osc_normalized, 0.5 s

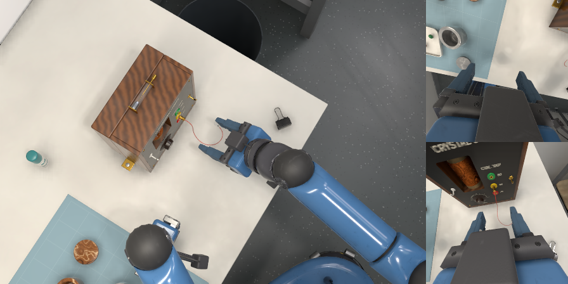R 623 -36 125, 69 32 -65, 42 -91 0, 57. L 487 183 132, 0 0 -100, 50 -87 0, 94. Camera 423 102 1315, 16 -11 -98, -54 -84 0

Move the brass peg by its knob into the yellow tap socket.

[-0.043, -0.018, 0.032, 0.000, 0.000, 0.001, -0.21, 0.000, 0.002, 0.000, 0.000, 0.000, 0.001, -1.00]
